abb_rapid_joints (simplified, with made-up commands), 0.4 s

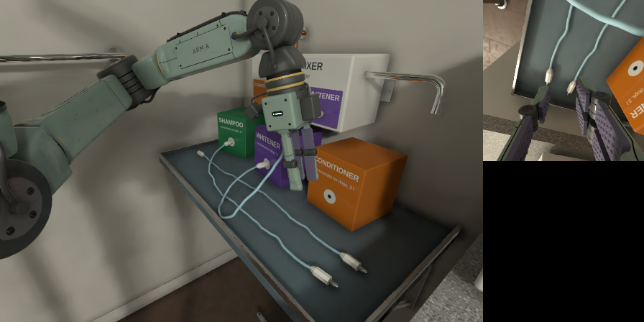R joints -33 103 69 115 -112 -88 3, 590 -246 178, 0 -25 -97, 100 0 0, 33. Torso joints 611. Base. Camera 228 -376 382, 73 53 -43, 58 -82 -2
MoveAbsJ [-32.9,103.0,68.9,114.5,-111.8,-88.5,3.2], v10, fine, tool0;
g_MoveTo 32.6;
Set_torso [610.6];
Set_base [0.0,0.0,0.0];

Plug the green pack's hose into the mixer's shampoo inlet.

MoveAbsJ [-26.5,96.4,78.2,118.2,-103.8,-82.6,10.2], v300, fine, tool0;
